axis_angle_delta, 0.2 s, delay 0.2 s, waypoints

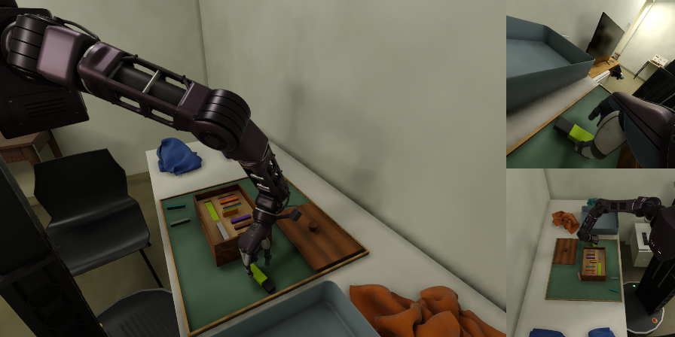R 270 -452 48, -5 -25 -97, -98 19 1, 25, tips 12 13 105, 12 65 105, 6 37 62, -8 33 55, -18 33 50. Base. Camera -45 -729 573, 64 59 -49, 66 -75 -3

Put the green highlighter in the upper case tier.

position: 0.0 0.0 -0.8; rotation: -0.41 -0.76 0.51 0.3; gripper: 2.5; thumb: 0.0 0.0 0.0; index: 0.0 0.1 0.0; middle: 0.0 -0.1 0.0; ring: 0.0 0.0 -0.1; little: -0.1 0.0 -0.1
base: 0.0 0.0 0.0
